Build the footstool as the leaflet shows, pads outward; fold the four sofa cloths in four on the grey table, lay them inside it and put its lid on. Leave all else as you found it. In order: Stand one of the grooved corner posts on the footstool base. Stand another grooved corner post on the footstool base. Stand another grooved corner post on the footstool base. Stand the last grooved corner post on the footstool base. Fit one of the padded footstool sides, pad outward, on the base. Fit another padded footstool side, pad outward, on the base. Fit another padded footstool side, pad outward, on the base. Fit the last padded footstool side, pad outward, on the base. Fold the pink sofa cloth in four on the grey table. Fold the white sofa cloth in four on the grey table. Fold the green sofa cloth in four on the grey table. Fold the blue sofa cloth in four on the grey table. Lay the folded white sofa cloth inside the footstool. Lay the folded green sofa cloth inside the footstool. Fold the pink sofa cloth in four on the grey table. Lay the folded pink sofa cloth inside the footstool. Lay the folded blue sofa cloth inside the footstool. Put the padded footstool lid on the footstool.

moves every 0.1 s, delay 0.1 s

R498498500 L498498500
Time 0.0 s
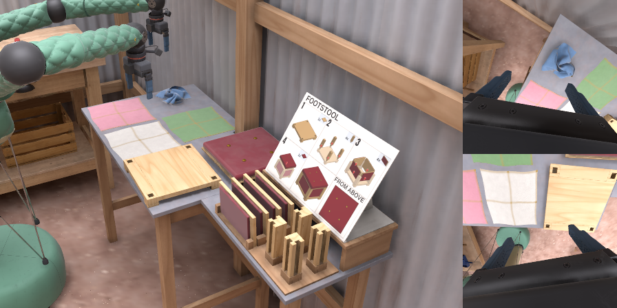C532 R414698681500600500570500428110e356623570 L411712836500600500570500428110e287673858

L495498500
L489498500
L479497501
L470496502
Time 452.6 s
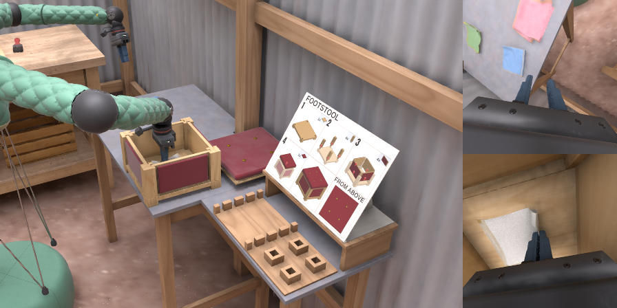C532 R436758658501600498455502589003e407647548 L371729833521590463442542569030e232680860

hold
hold
R499499499500500500517
R499499499500500500531
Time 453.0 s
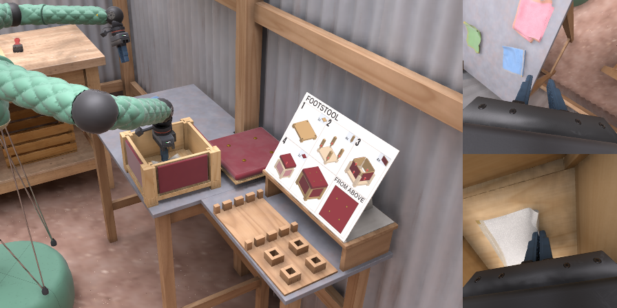C532 R436758658501600498455502589009e407647548 L371729833521590463442542569030e233680860

R499498499
hold
R499493499
R499489499501500500500
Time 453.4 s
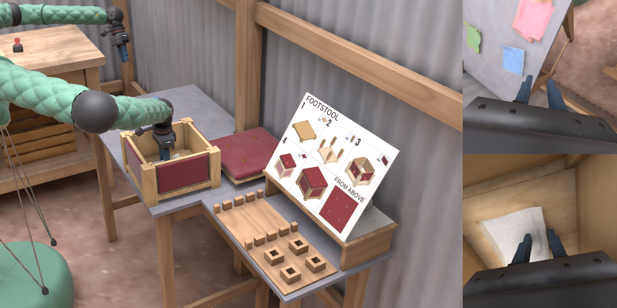C532 R436757658501600498455502589034e406647548 L371729833521590463442542569030e232680860

R499482499
R500477499e499492499 Le507504499
R501471499501499500500e498490497
R501466499e497490496
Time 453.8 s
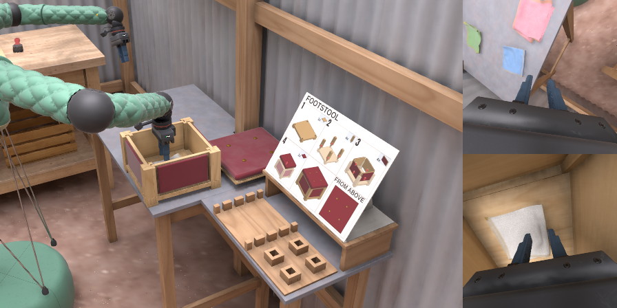C532 R436748658501600500455501589034e404644545 L371729833521590463442542569030e232680860

R501464498500500501500e497492496
R502464499e499491499
R503464498e499491500
R502464498e499490500
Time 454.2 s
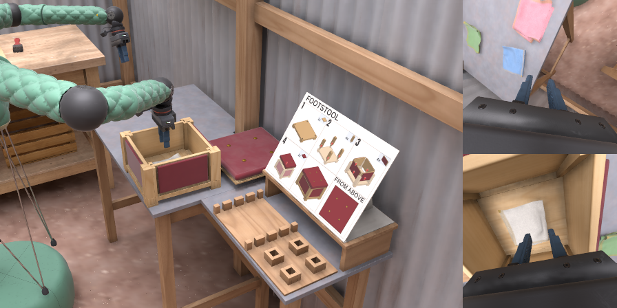C532 R437733657500600500455500589034e401640541 L371728833521590463442542569030e232680860

R501470499
R502473500
R501481499
R500486499
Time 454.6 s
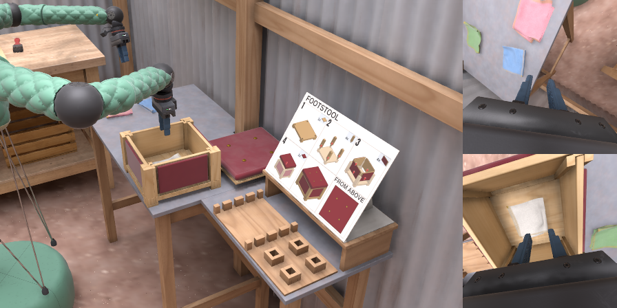C532 R438722657500600500455500589034e399638539 L371729833521590463442542569030e233680860

R500492499
hold
hold
hold
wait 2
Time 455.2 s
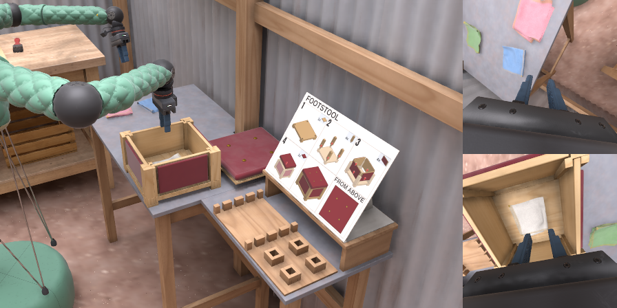C532 R438721656500600500455500589034e399638539 L371729833521590463442542569030e233680860

R498499499
hold
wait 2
R500498505
R500497511
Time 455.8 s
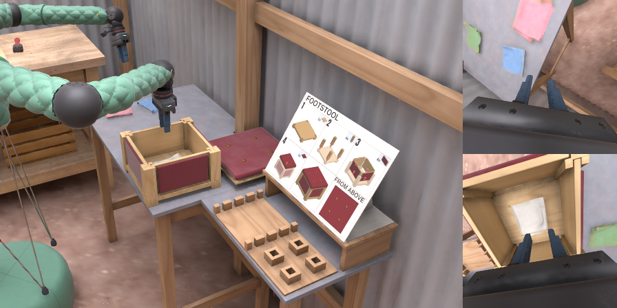C532 R438721657500600500455500589034e399638539 L371728833521590463442542569030e232680860

R499494519
R499493526
R500492533e522490533
R500491538501500499500e523488538
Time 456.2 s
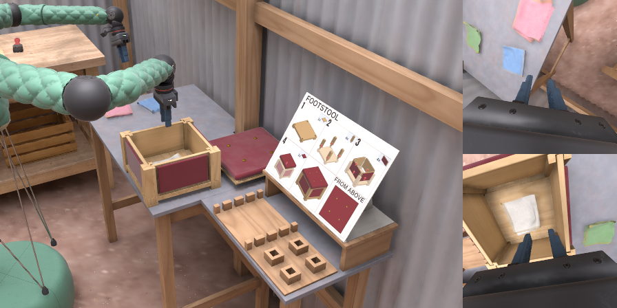C532 R439719668500600500455500589034e406635549 L371729833521590463442542569030e233680860

R500493540e523489541
R500498539
R501502539
R501505540500500500500
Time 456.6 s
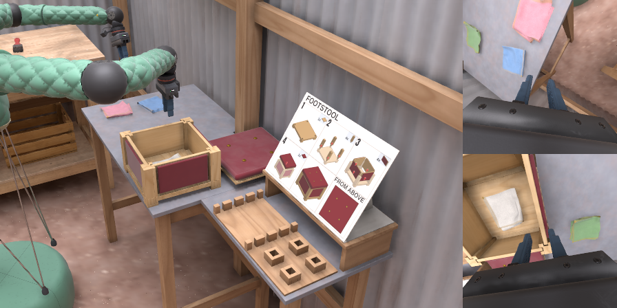C532 R439718685500600500455500589034e414632564 L371729833521590463442542569030e232680860

R501509539499500499500
R500510539e519500549
R501509538e517501549
R501509539e515503548
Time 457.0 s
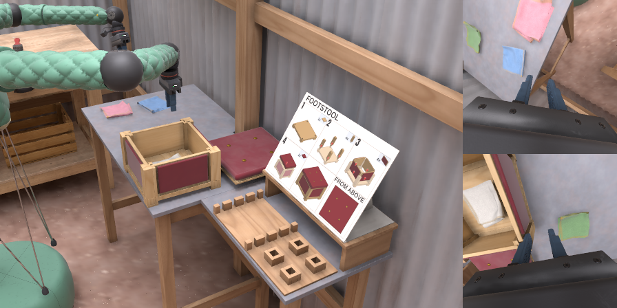C532 R440722702501600499455502589034e421631582 L371729833521590463442542569030e232680860

R501510538500500499500
R501510538
R501509538
R501511538500500500500
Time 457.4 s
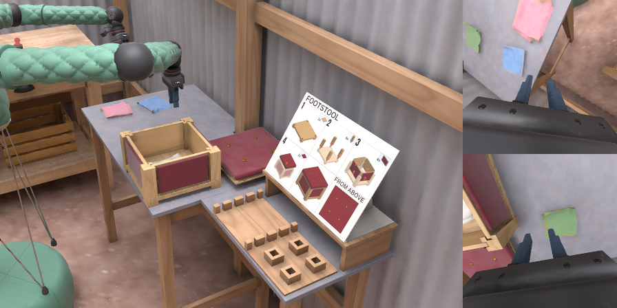C532 R441727720501600498455502589034e426633600 L371729833521590463442542569030e232680860

R501514535499500499500
R500518532e506512547
R499522528e504512542
R498527526500500499500e503518541
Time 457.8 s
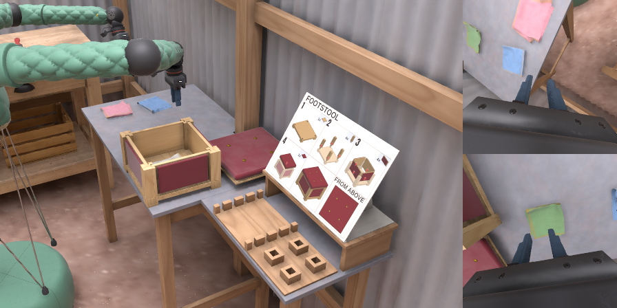C532 R441735734502600497455504589034e428636617 L371729833521590463442542569030e232679860

R498531523499500499500
R498531522499500499500
R498528518
R498524516500500499500
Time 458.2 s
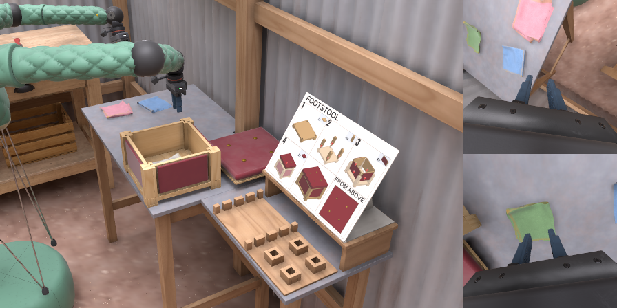C532 R440749744503600495455506589034e428644630 L371729833521590463442542569030e232680860

R498516511
R498510506500500499500
R499505503
R500500500500500500500
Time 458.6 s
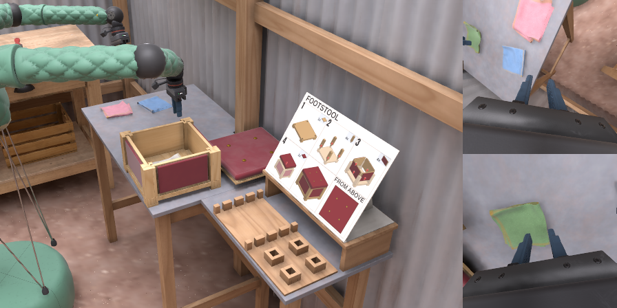C532 R440754748504600494455507589034e428647635 L371729833521590463442542569030e232680860

hold
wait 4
R500498498
hold
hold
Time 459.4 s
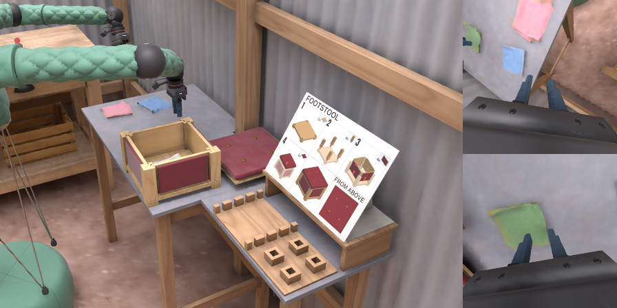C532 R440754748503600494455507589034e428647635 L371729833521590463442542569030e232680860

hold
R499502499
R499507499
R498512499499499500500
R497516499499498500503
